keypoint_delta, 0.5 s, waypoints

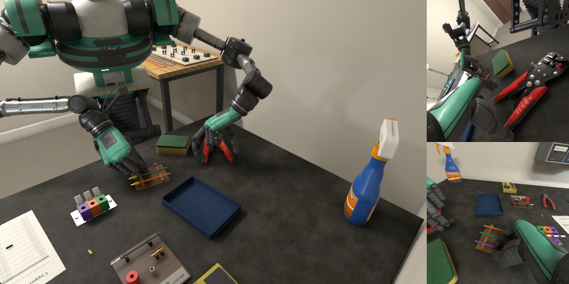R -193 435 549, 46 87 20, 41 0 -91, 0, tips 15 36 124, 16 56 126, 6 43 74, -10 40 66, -21 39 60. L 10 426 616, -2 98 -20, 100 3 6, 96, tips 15 12 123, 24 -106 124, 7 -106 125, -10 -40 66, -21 -39 59. Base. Camera 457, 0 54 84, 100 0 0

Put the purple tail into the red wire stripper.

R509464512497500505499501496t501508498i502490497m500500498r500500498l500500498 L500519501t500500500i500500501m500500500r500500500l500500500 B500500500
